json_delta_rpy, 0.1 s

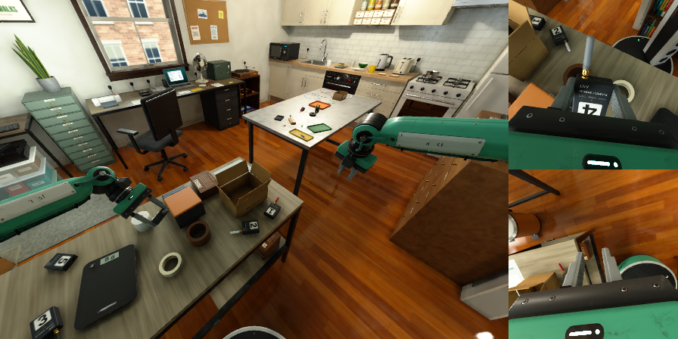R 617 -345 285, 20 -9 -98, -80 -60 -11, 29. L 492 336 197, -17 -72 -67, -91 38 -18, 54. Base. Head 0 40. Camera 140 0 709, 76 0 -65, 0 -100 0

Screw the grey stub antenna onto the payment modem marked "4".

{"right": {"position": {"x": 7.4, "y": -23.5, "z": -7.9}, "rotation": {"roll": -2.0, "pitch": -1.4, "yaw": 3.9}}, "left": {"position": {"x": -0.5, "y": 27.0, "z": -8.5}, "rotation": {"roll": 3.7, "pitch": -1.6, "yaw": -1.4}, "grip": 0.41}}
